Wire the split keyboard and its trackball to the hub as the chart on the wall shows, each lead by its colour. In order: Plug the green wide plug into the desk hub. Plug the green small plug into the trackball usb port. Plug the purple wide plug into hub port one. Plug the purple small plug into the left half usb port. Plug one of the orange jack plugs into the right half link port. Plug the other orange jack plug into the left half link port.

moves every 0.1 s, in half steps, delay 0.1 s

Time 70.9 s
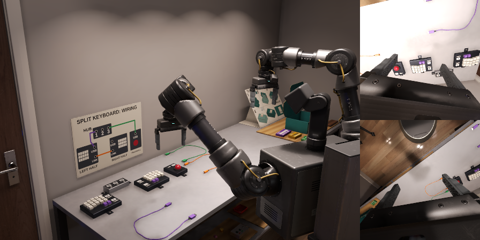C518 R598601629500600500409500458110e658544582 L493642604500600500409500458110e500570541

hold
R500498500 L500496500
R500490500e500490500 L500490500e500490500
R500480500e500478500 L500480500e500480500
R500468500e502466501 L502468501e498468499
R502460499e500460500 L502460501e500460500
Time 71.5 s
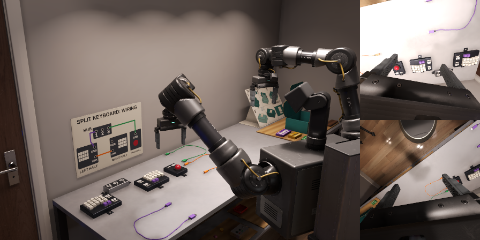C518 R598599629500600500409500458110e658543582 L493640604500600500409500458110e501568541

R502450499e498456499 L500450500e502452501
R500442500e497454497 L500442500e506448500
R500444500e497454497 L500442500e504450499
R500450500e499454498 L501450498e502452501
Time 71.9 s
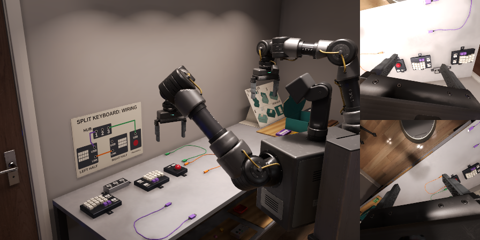C518 R598588629500600500409500458110e658532581 L493629604500600500409500458110e502556542

R500454500e500454500 L501456498e500454500
R500454500e500454500 L500454500e500454500
R500456500e502454501 L500456500e498456499
R500456500e500454500 L500454500e500456500
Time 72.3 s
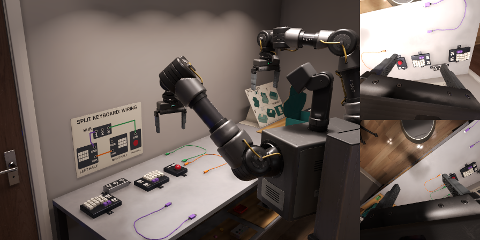C518 R598580629500600500409500458110e658525581 L493621604500600500409500458110e502550542

R502456501e500454500 L500456500e498456499
R502454501e500454500 L500452500e500454500
R500456500e499454502 L500456500e500454500
R500452500e500454500 L500452500e500452500
